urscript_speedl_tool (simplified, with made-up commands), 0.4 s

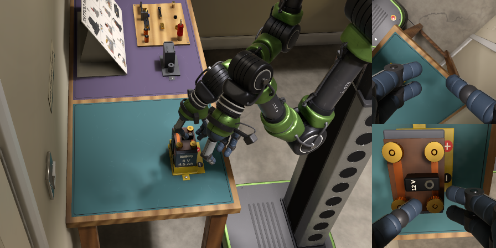R 95 1214 1037, 4 100 1, 98 -4 21, 25, tips 0 -21 145, 12 21 147, -12 20 147. L 136 953 755, 0 100 0, -68 0 -74, 25, tips 0 21 145, 12 -21 147, -12 -20 147. Base. Camera 1365, 5 75 66, 100 -6 0

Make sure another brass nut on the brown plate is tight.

right: speedl(in_tool([0.086, 0.013, 0.032, 0.01, 0.02, -0.54]), a=5)
right: rq_move(203)
right: set_thumb([0.000, 0.000, 0.000])
right: set_index([0.000, 0.000, 0.000])
right: set_middle([0.000, 0.000, 0.000])
left: speedl(in_tool([-0.001, -0.002, -0.001, 0.00, 0.00, 0.00]), a=5)
left: rq_move(205)
left: set_thumb([0.000, 0.000, 0.000])
left: set_index([0.000, 0.000, 0.000])
left: set_middle([0.000, 0.000, 0.000])
set_base([0.000, 0.000, 0.000])
